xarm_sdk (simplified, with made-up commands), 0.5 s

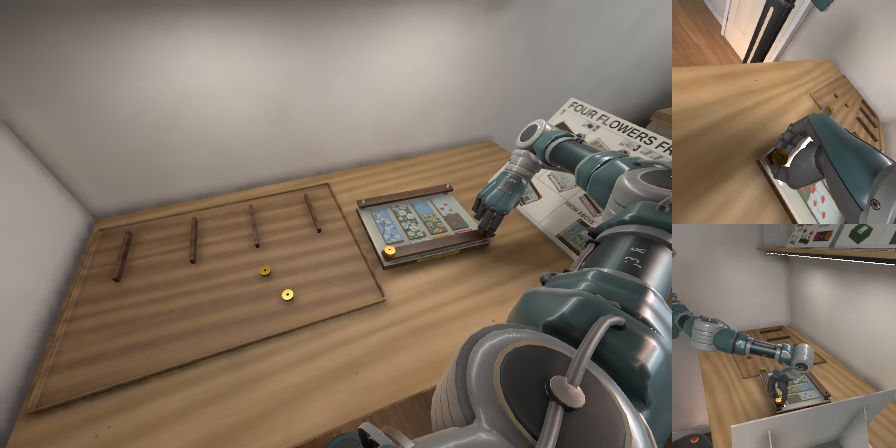R 237 -642 64, 0 0 -100, -8 100 0, 20, tips 15 28 125, 24 63 126, 6 63 126, -10 40 66, -21 39 59. Base. Head -38 46. Camera 114 -56 558, 55 -42 -72, -61 -79 0
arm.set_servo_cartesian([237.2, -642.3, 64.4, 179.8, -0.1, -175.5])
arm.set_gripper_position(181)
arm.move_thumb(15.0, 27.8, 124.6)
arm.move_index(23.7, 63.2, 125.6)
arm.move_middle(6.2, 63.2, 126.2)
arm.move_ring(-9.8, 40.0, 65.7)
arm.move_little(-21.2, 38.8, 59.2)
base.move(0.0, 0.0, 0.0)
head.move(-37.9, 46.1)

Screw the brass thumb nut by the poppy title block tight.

arm.set_servo_cartesian([236.5, -642.9, 63.5, 179.9, -0.4, -175.6])
arm.set_gripper_position(14)
arm.move_thumb(17.9, 55.5, 114.5)
arm.move_index(22.0, 50.9, 121.7)
arm.move_middle(5.2, 49.0, 119.9)
arm.move_ring(-9.8, 40.0, 62.7)
arm.move_little(-20.2, 38.8, 56.2)
base.move(0.1, -0.1, 0.0)
